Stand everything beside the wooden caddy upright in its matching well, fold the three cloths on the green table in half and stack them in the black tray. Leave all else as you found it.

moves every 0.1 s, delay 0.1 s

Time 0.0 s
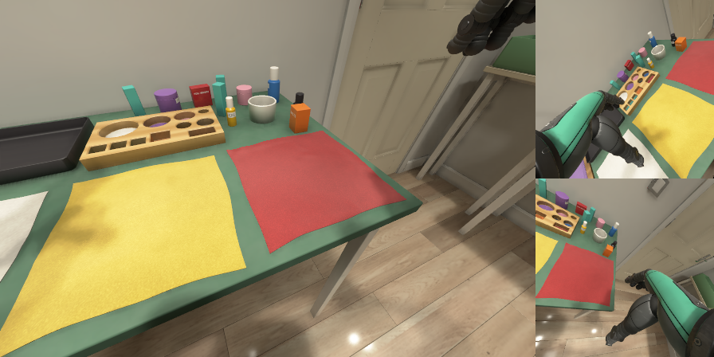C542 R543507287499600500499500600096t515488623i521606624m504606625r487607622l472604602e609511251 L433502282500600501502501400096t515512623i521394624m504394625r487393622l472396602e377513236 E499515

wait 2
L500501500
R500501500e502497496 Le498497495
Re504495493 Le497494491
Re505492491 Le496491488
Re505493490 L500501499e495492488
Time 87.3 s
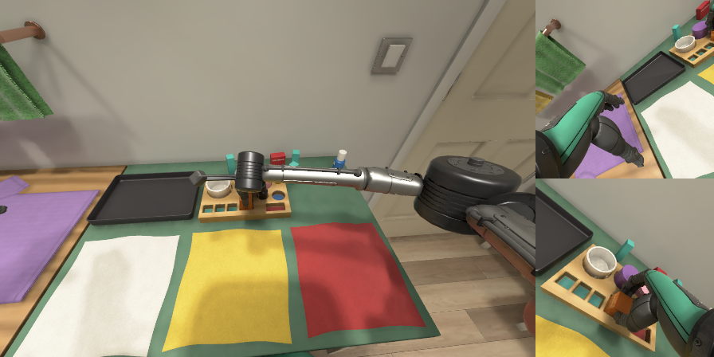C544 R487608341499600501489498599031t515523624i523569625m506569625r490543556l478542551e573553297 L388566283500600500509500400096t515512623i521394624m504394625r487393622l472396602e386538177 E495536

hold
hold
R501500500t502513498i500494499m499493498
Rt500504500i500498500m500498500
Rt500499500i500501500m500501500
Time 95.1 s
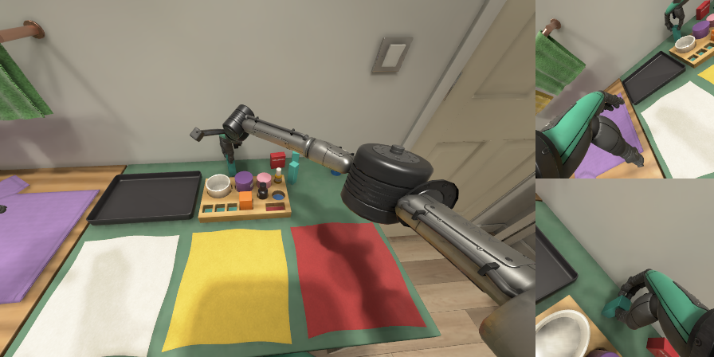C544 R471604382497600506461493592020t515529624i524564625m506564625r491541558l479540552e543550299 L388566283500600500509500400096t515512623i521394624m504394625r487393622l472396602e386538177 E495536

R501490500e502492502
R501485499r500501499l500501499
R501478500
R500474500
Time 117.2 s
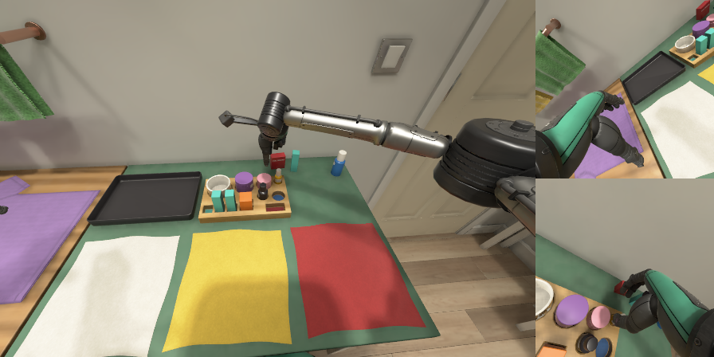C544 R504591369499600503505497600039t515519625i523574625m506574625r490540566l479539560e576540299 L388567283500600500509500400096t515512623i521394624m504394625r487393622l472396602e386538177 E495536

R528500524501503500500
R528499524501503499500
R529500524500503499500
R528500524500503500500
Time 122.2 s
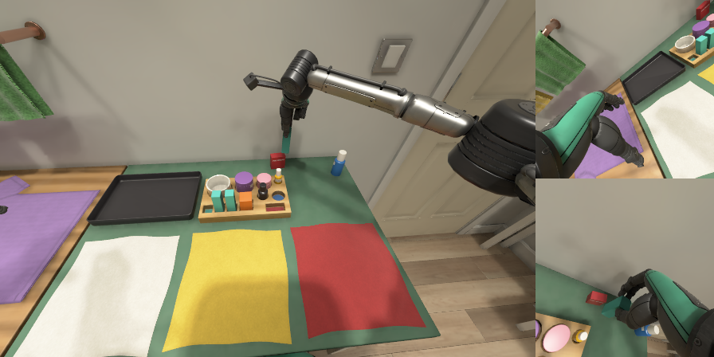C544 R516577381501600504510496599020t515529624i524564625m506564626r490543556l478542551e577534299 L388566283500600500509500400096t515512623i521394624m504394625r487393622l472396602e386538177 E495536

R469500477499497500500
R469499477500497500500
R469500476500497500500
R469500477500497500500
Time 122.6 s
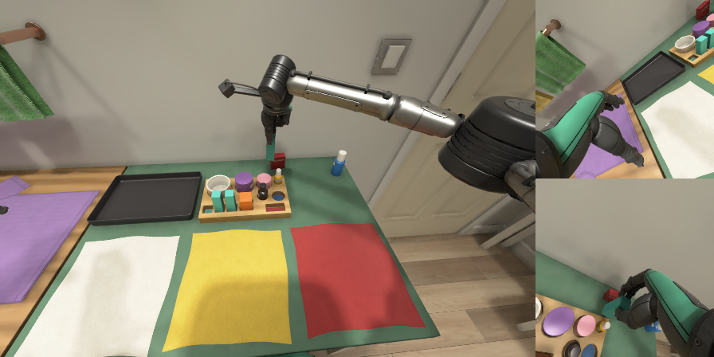C544 R501577370500600504505496600020t515529624i524564625m506564626r490543556l478542551e573533300 L388567283500600500509500400096t515512623i521394624m504394625r487393622l472396602e386538177 E495536

R469500477499497500500
R469500477499497500500
R469500476499497500500e483497503
R468500477500497500500e481496503
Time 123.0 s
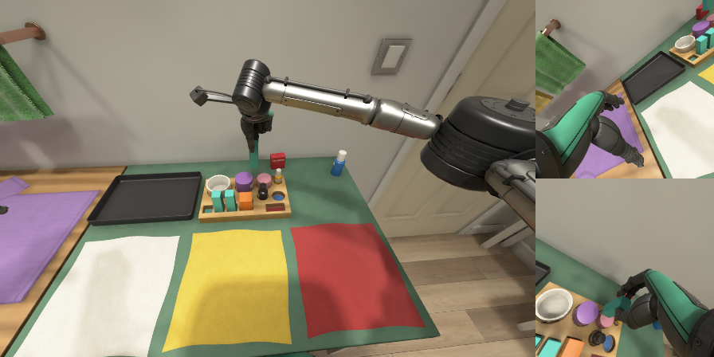C544 R490577362500600503502497600020t515529624i524564625m506564626r490543556l478542551e568534301 L388567283500600500509500400096t515512623i521394624m504394625r487393622l472396602e386538177 E495536

R468499477500497500500e481497502
R469499477500497500500e480499502
R469499476500497500500e480499501
R469500476500497500500e478500501
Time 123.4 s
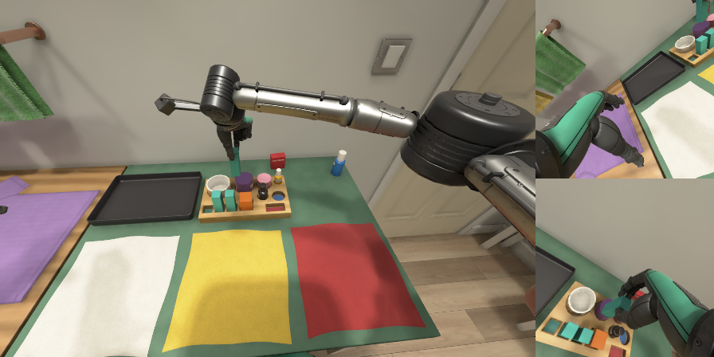C544 R478577353500600503497497600020t515529624i524564625m506564626r490543556l478542551e561533302 L388567283500600500509500400096t515512623i521394624m504394625r487393622l472396602e386538177 E495536

R469499477500497500500e477499500
R469500477500497500500e477500499
R470501477500497500500e477500498
R472506478500497500500e478503498
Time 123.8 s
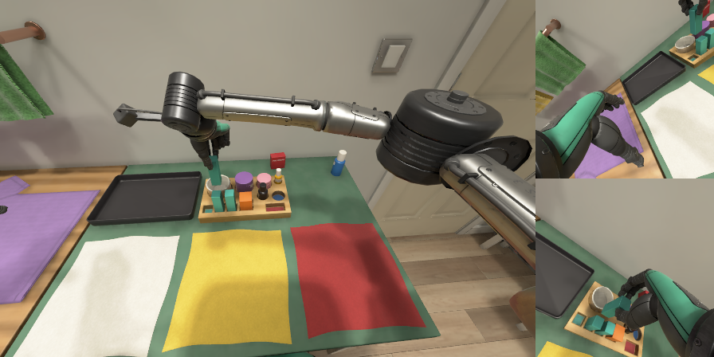C544 R465577344500600503493497600020t515529624i524564625m506564626r490543556l478542551e552532302 L388566283500600500509500400096t515512623i521394624m504394625r487393622l472396602e386538177 E495536

R480517485e484508498
R488528492e491513499
R496530498500500501500e497513499
R499529499
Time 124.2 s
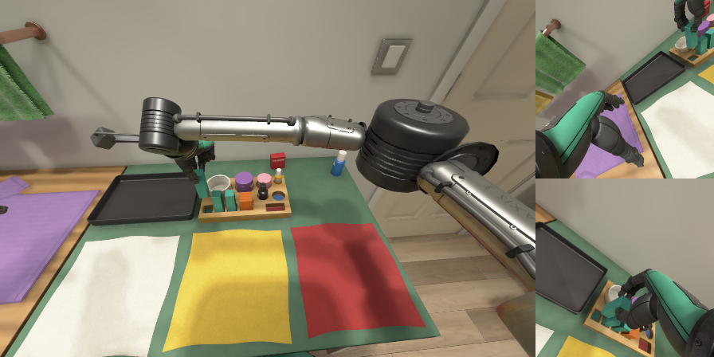C544 R456587342500600503491497600020t515529624i524564625m506564626r490543556l478542551e542537304 L386567287500600500509500400096t515512623i521394624m504394625r487393622l472396602e384539181 E495536

R500521500
R500518499
R500511499
R500507499
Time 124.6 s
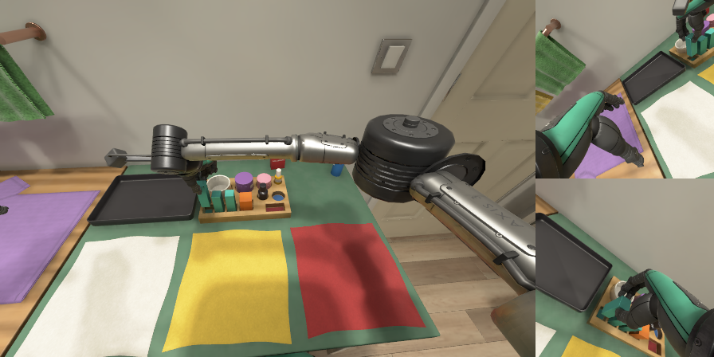C544 R458594338500600503491497600020t515529624i524564625m506564626r490543556l478542551e544540300 L388567283500600500509500400096t515512623i521394624m504394625r487393622l472396602e386538177 E495536

R500503500
hold
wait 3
R500500499
R501502498500500499500
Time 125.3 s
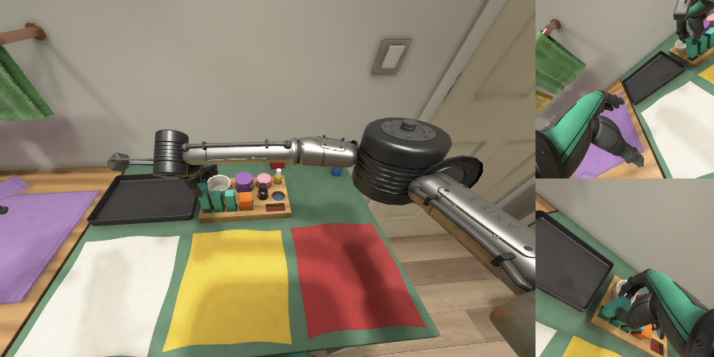C544 R458595338499600503491497600020t515529624i524564625m506564626r490543556l478542551e544541300 L388567283500600500509500400096t515512623i521394624m504394625r487393622l472396602e386538177 E495536

R501503498
R500504498501499499500
R500505499
R500506499
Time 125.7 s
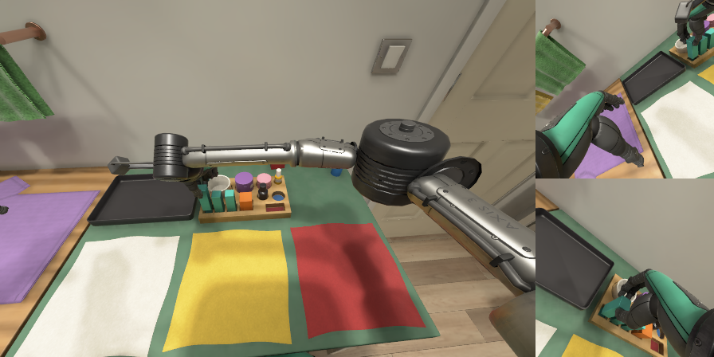C544 R458597338501600504490496599020t515529624i524564625m506564626r490543556l478542551e544541300 L388567283500600500509500400096t515512623i521394624m504394625r487393622l472396602e386538177 E495536

R500506500
R500506500t503518494m500491496
R500506500
R500505499
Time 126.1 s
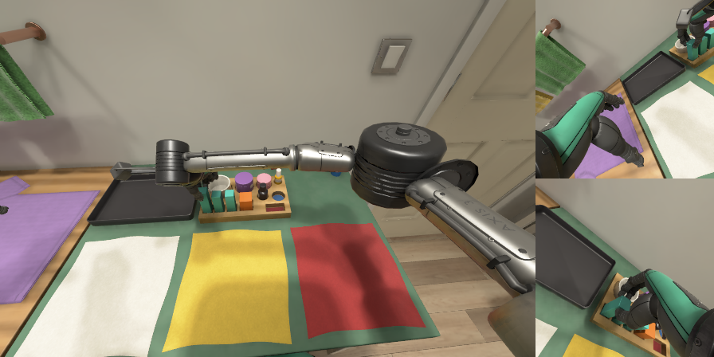C544 R458599338501600504490496599020t516529624i524564625m506564625r490543556l478542551e544543300 L388567283500600500509500400096t515512623i521394624m504394625r487393622l472396602e386538177 E495536

R500505500
R500505500
R500506500
R500505500
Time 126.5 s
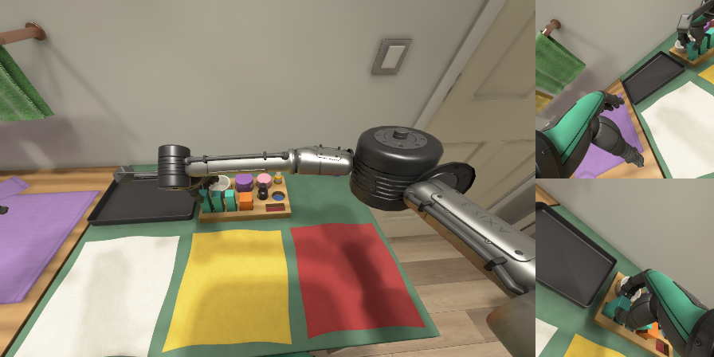C544 R458601338501600504490496599020t516529624i524564625m506564625r490543556l478542551e544544300 L388567283500600500509500400096t515512623i521394624m504394625r487393622l472396602e386538177 E495536

R501505500
R501504500t501518495i498491498m500492497
R501503500
R500502500
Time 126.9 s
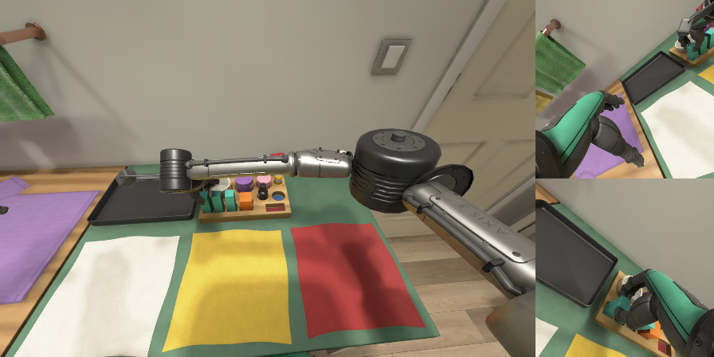C544 R458603338501600504490496599020t516529624i523564625m507564625r490543556l478542551e544545300 L388566283500600500509500400096t515512623i521394624m504394625r487393622l472396602e386538177 E495536

R500500500
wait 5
Rt500509498i499495499m500496499
Rt500499500i500499500m500499500
Ri500501500m500501500
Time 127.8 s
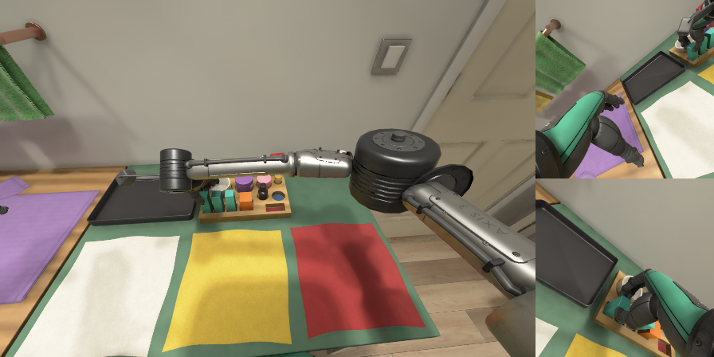C544 R458603338501600504490496599020t516529625i523564626m507564625r490543556l478542551e544545300 L388567283500600500509500400096t515512623i521394624m504394625r487393622l472396602e386538177 E495536

Rt500499500i500502500m500502500
Rt500499500i500503500m500503500
Rt500498500i500503500m500503500
Rt500493500i500507500m500507500r500498504l500499503
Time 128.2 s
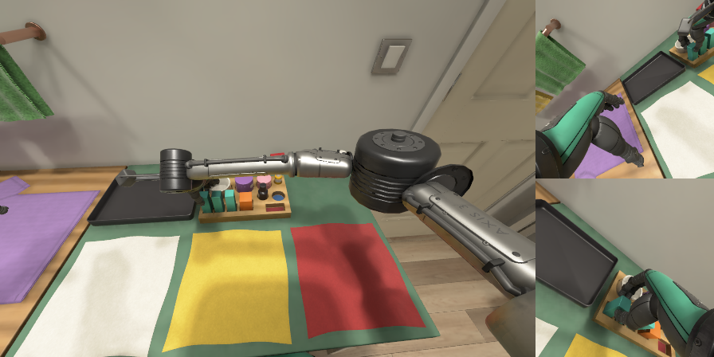C544 R458603338501600504490496599024t516527625i523566626m507566626r490543556l478542551e544545300 L388567283500600500509500400096t515512623i521394624m504394625r487393622l472396602e386538177 E495536

Rr500499503
Rr500498507l501498506
Rr500500504l500499503
Ri501500500m499501500r500500504l500500503
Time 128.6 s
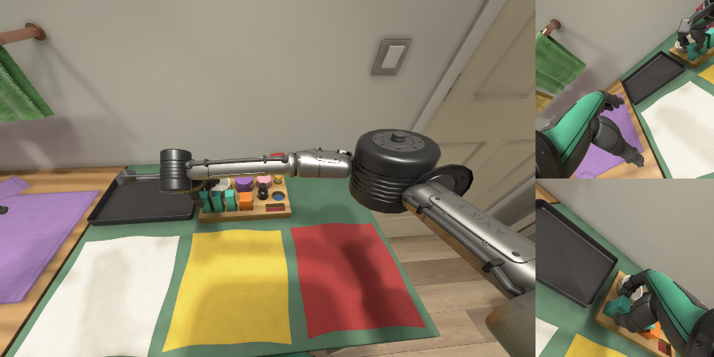C544 R458603338501600504490496599037t515520625i523573626m507573626r490542560l478541554e544545300 L388567283500600500509500400096t515512623i521394624m504394625r487393622l472396602e386538177 E495536

Rr500500502l500500502
Rr500500502
hold
Rr500499501l501500501
Rr500499501
hold
R500499500r500500501l500499501
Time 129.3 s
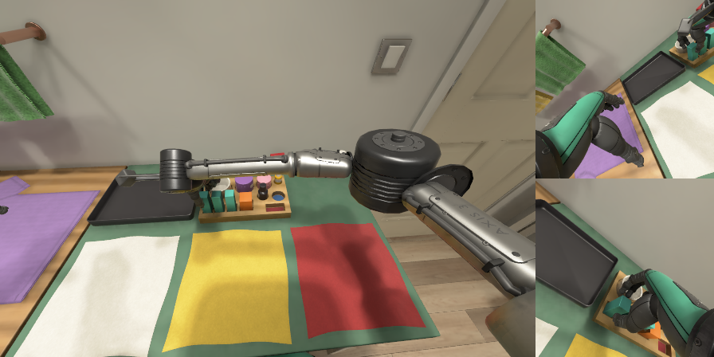C544 R458603338501600504490496599038t515520625i524573626m506574626r490540565l479540559e544545300 L388567283500600500509500400096t515512623i521394624m504394625r487393622l472396602e386538177 E495536

R500497500r500500501
R500495500
R500490499
R501485500
R502479501
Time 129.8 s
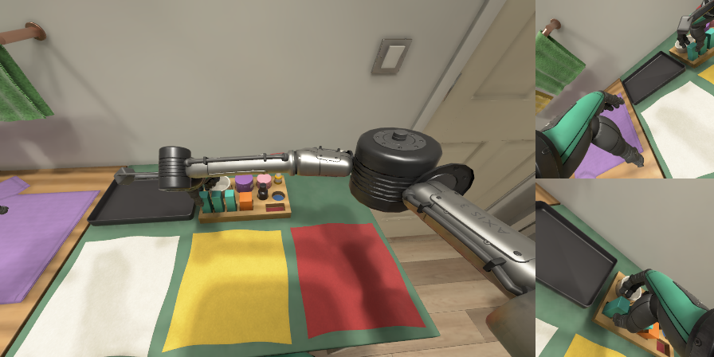C544 R458601338501600504490496599038t515520625i524573626m506574626r490540566l478539560e544544300 L388567283500600500509500400096t515512623i521394624m504394625r487393622l472396602e386538177 E495536

R504477504
R511479511501500500500
R519485518502499500500
R526493524503499500500e525494503
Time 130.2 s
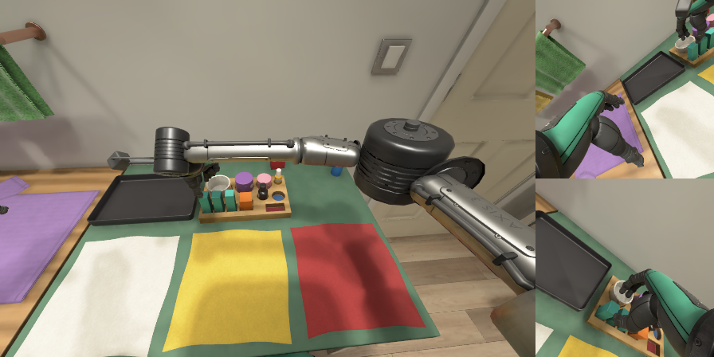C544 R459593339501600505490496599038t515520625i524573626m506574626r490540566l478539560e546541301 L388567283500600500509500400096t515512623i521394624m504394625r487393622l472396602e386538177 E495536

R528498526503498501500e526496502
R529501527503498501500e526498501
R528500527503498501500
R528500527504499501500
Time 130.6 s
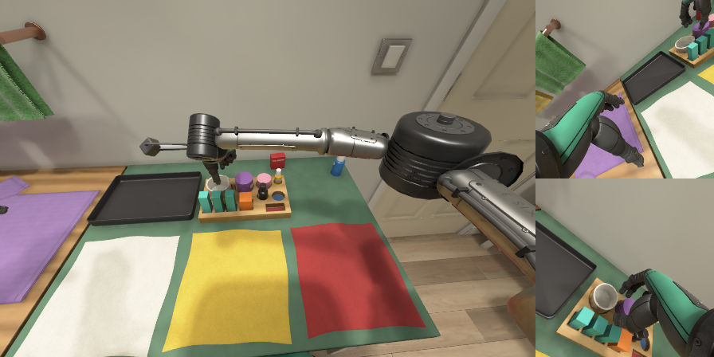C544 R470591350500600509488491599038t515520625i524573626m506574626r490540566l478539560e556539301 L388566283500600500509500400096t515512623i521394624m504394625r487393622l472396602e386538177 E495536

R528500527504499501500
R528501526503499501500
R528501527503498501500
R528500527504498501500e519498497
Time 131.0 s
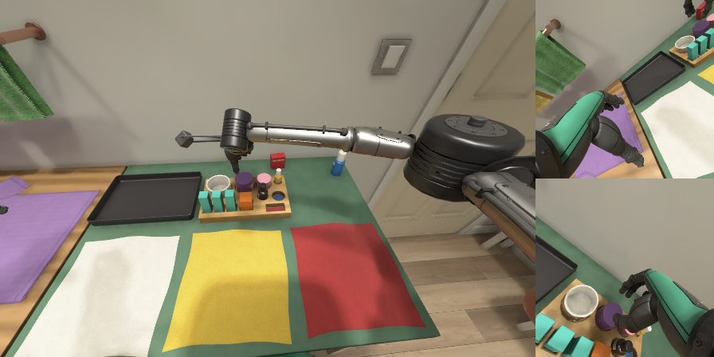C544 R481591360498599513486487598038t515520625i524573626m506574626r490540566l478539560e565540301 L388567283500600500509500400096t515512623i521394624m504394625r487393622l472396602e386538177 E495536

R528500527504499500500t500501500m500499500
R528499527504499500500
R528501527503499501500
R528501526503498501500
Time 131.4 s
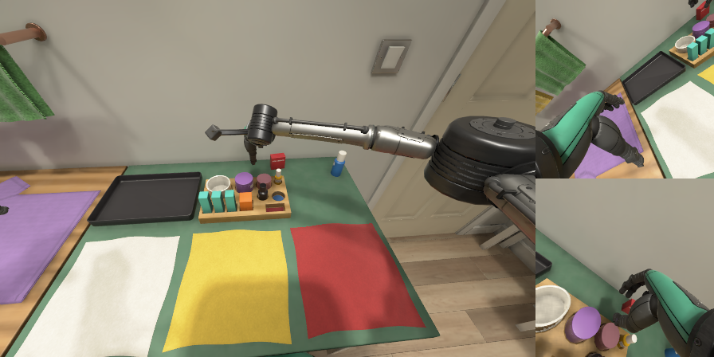C544 R492591372498598518484482597038t516520625i524573626m506573626r490540566l478539560e573540300 L388567283500600500509500400096t515512623i521394624m504394625r487393622l472396602e386538177 E495536

R528500527504498501500
R528500527504498501500
R527501526504499501500e510499497
R527505525503499501500
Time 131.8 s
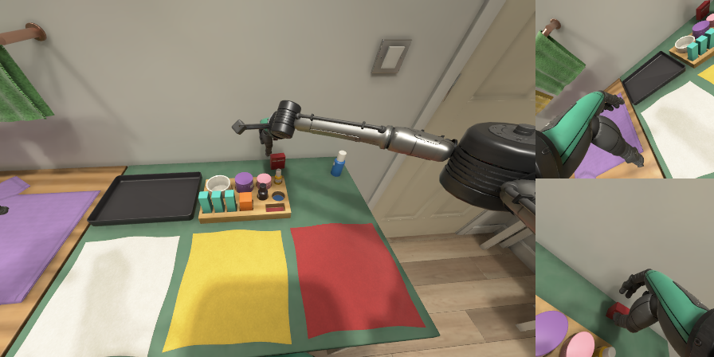C544 R503591382496597523482477596037t516521625i524573626m506573626r490540566l478539560e578541298 L388567283500600500509500400096t515512623i521394624m504394625r487393622l472396602e386538177 E495536

R523509524503499501500
R517516518
R508521510
R502522504501500500500
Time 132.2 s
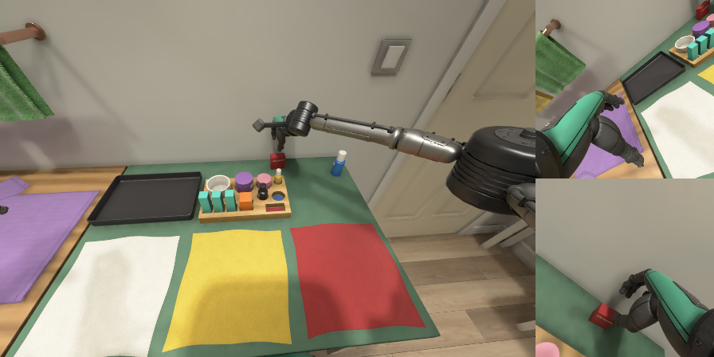C544 R513596392495596526481474595037t516521625i524573626m506573626r490540566l478539560e579543297 L388567283500600500509500400096t515512623i521394624m504394625r487393622l472396602e386538177 E495536

R500518502
R500512501
R500507500
R500503500
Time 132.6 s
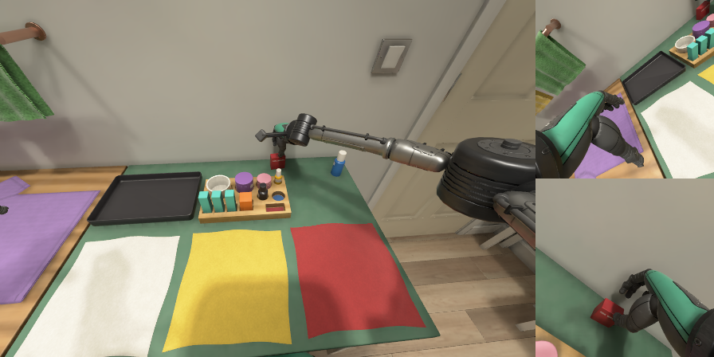C544 R513602393495596527481473594037t516521625i524573626m506573626r490540566l478539560e578546297 L388567283500600500509500400096t515512623i521394624m504394625r487393622l472396602e386538177 E495536

hold
hold
hold
R500501500
R500503500
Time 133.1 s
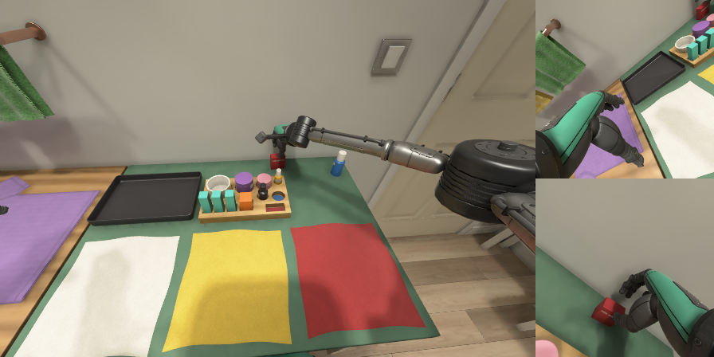C544 R513603393495596527481473594037t516521625i524573626m506573626r490540566l478539560e578546297 L388567283500600500509500400096t515512623i521394624m504394625r487393622l472396602e386538177 E495536

R500506500
R500507500
R500510500
R500512500
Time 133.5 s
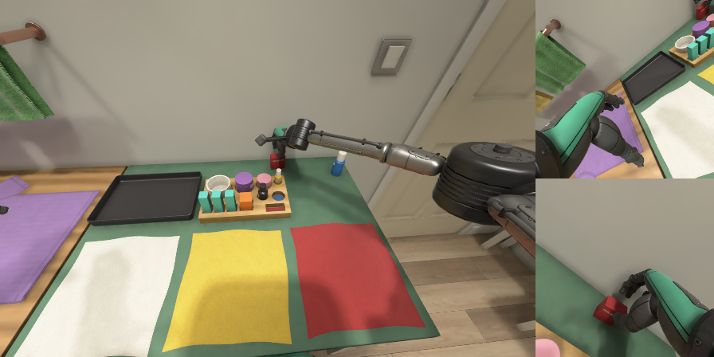C544 R513606393495596527481473594037t516521625i524573626m506573626r490540566l478539560e578547297 L388567283500600500509500400096t515512623i521394624m504394625r487393622l472396602e386538177 E495536

R500512500
R500509501501499501500
R499506500
R500504500
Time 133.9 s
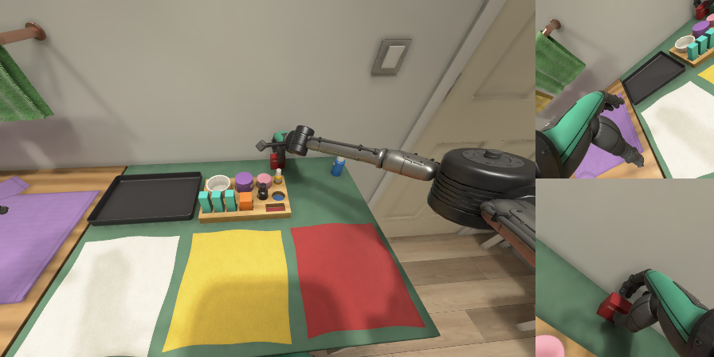C544 R513610394494596527480472594037t516521625i524573626m506573626r490540566l478539560e577550297 L388567283500600500509500400096t515512623i521394624m504394625r487393622l472396602e386538177 E495536

Re499497501
hold
hold
hold
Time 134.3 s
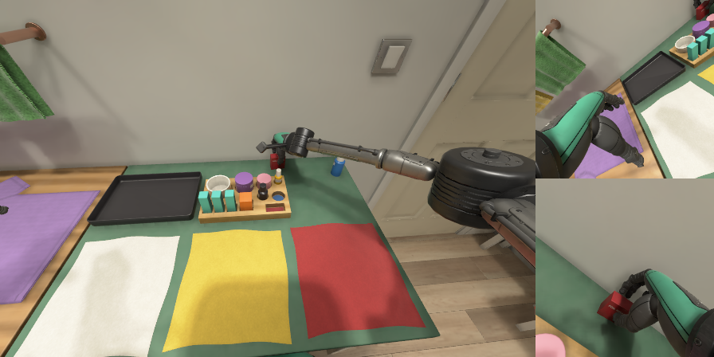C544 R513611394494596527480472594037t516521625i524573626m506573626r490540566l478539560e576549297 L388567283500600500509500400096t515512623i521394624m504394625r487393622l472396602e386538177 E495536

Rt499504500i500496500m500497500
Rt499506500i500493500m500494500
hold
Rt500506500i500493500m500494500
Rt500505500i500493500m500494500
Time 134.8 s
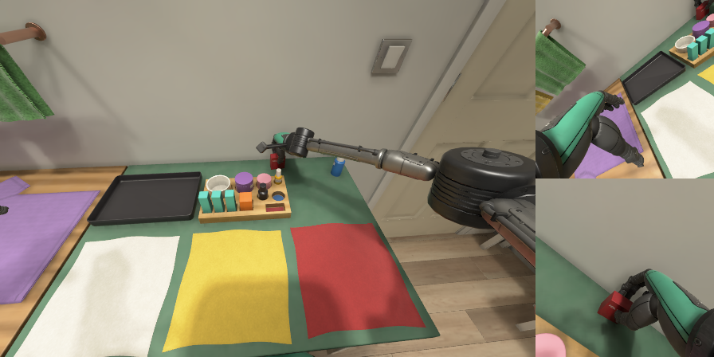C544 R513611394494596527480472594026t515526625i524567626m506567626r490540566l478539560e576549297 L388567283500600500509500400096t515512623i521394624m504394625r487393622l472396602e386538177 E495536

Rt500501499i500498499m500494499
Rt501507498i499496498m500498498r500500499
Rt501514496i499494498m500497498r500500497l501501498
Rt502520495i499492498m500495498
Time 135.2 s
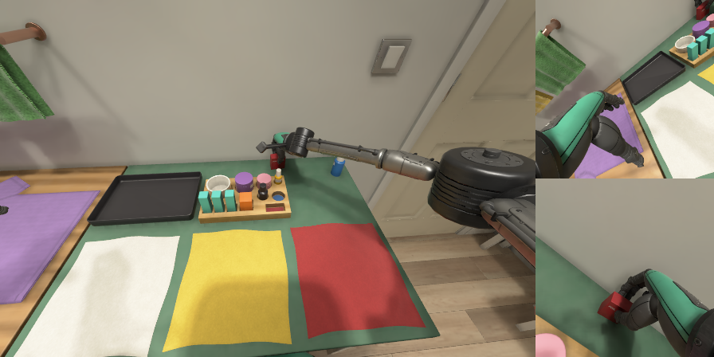C544 R513611394494596527480472594023t515526625i524564625m506565625r490540566l478539560e576549297 L388567283500600500509500400096t515512623i521394624m504394625r487393622l472396602e386538177 E495536

Rt502518495m500494498r500500497l501500497
Rm500493497r500500497l500500498
Ri498491497l500500498
Rr500500497l500500498
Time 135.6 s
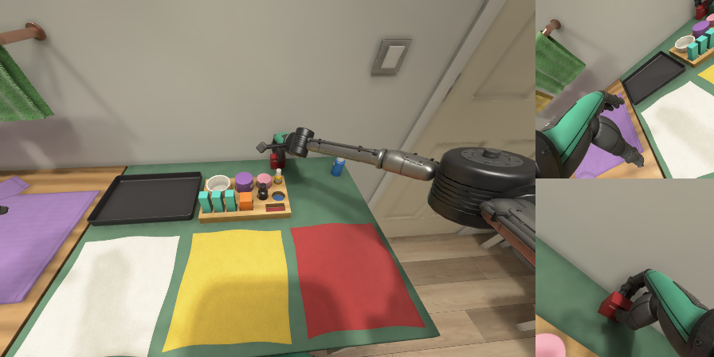C544 R513611394494596527480472594021t515528624i525564626m506565625r490540562l479540556e576549297 L388567283500600500509500400096t515512623i521394624m504394625r487393622l472396602e386538177 E495536

hold
Rr500501497l501501498
hold
R500499500i499492498r500501497l500501498
R500497500
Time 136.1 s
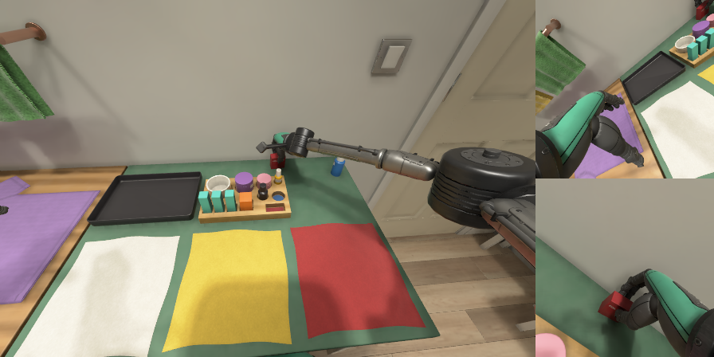C544 R513611394494596527480472594021t515528624i524564625m506565625r490541558l479541553e576549297 L388567283500600500509500400096t515512623i521394624m504394625r487393622l472396602e386538177 E495536

R500493500
R500488500r499501499l500501499
R500482500
R500477499
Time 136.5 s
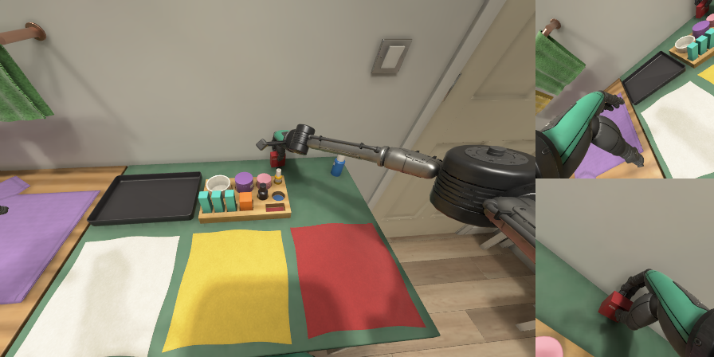C544 R513608394494596527480472594021t515528624i524564625m506565625r490542556l478541552e577549297 L388567283500600500509500400096t515512623i521394624m504394625r487393622l472396602e386538177 E495536

R501472500
R501469500
R500466499499500499500
R500466495e506482500
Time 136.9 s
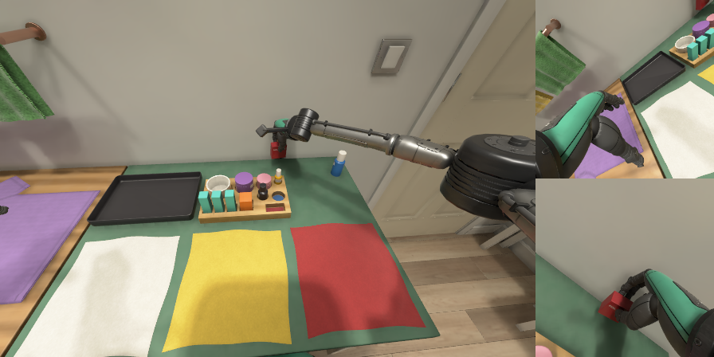C544 R513595393494596527481472594021t515528624i524564625m506565625r490542556l478542551e580543297 L388567283500600500509500400096t515512623i521394624m504394625r487393622l472396602e386538177 E495536

R499472488499501500500e510484498
R499483477499502500500e515490495
R498493469499502500500e516496494
R498497466499502500500e517497493
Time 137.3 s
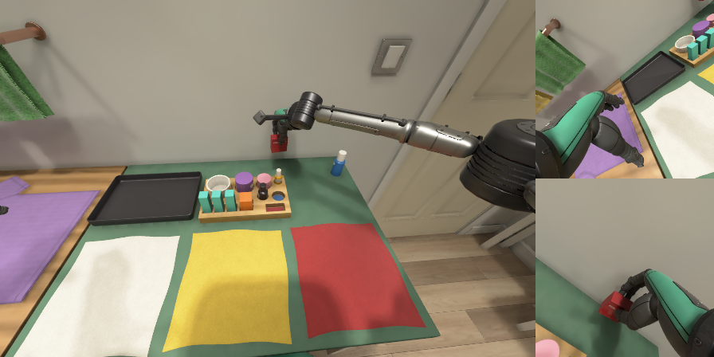C544 R513587387495596526482473595021t515528624i524564625m506565625r490542556l478542551e583539296 L388567283500600500509500400096t515512623i521394624m504394625r487393622l472396602e386538177 E495536

R498499465498502500500
R498500465498503500500
R498499465498503500500
R497500465498502500500
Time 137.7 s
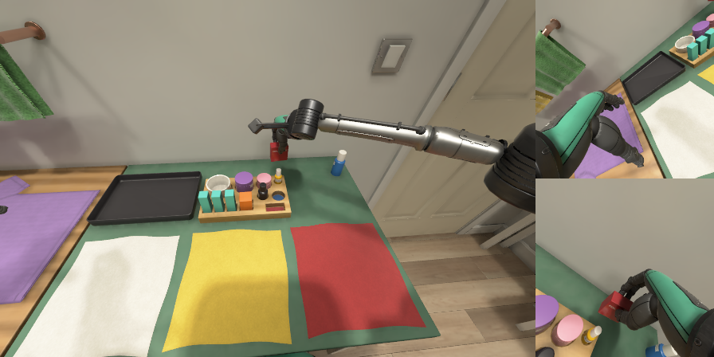C544 R512586372495597525486475596021t515528624i524564625m506565625r490542556l478542551e591538293 L388566283500600500509500400096t515512623i521394624m504394625r487393622l472396602e386538177 E495536

R497500465498502500500
R497501465498502500500e508498495
R498501465498503500500e507497496
R498500465498502500500
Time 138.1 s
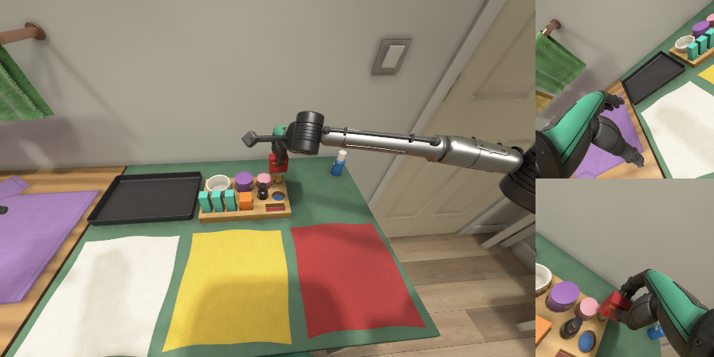C544 R511586359496597523488476596021t515528624i524564625m506565625r490542556l478542551e594538291 L388566283500600500509500400096t515512623i521394624m504394625r487393622l472396602e386538177 E495536

R498501464498502500500
R498500465498502500500
R498505468498502499500
R498513474498502499500
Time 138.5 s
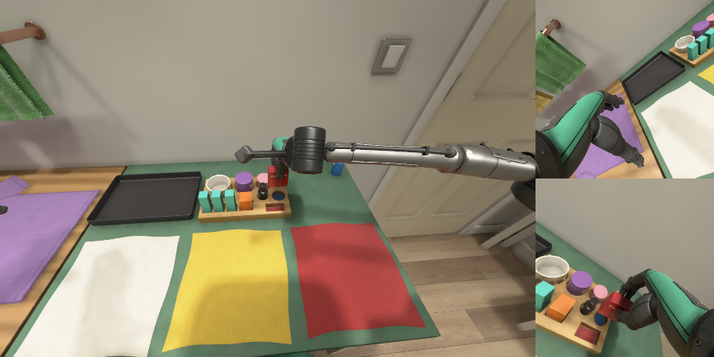C544 R510587344496598522492478597021t515528624i524564625m506565625r490542556l478542551e597539289 L388566283500600500509500400096t515512623i521394624m504394625r487393622l472396602e386538177 E495536

R498522482e499508500
R499526492499501500500e498508500
R500524498e498508500
R500520500e498508500
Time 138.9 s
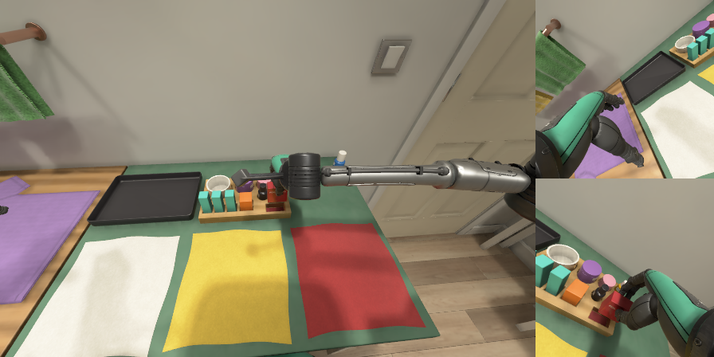C544 R510596339497598520493480598021t515528624i524564625m506565625r490542556l478542551e596542290 L388567283500600500509500400096t515512623i521394624m504394625r487393622l472396602e386538177 E495536

R500514499e499506500
R500509500
R500505500
hold
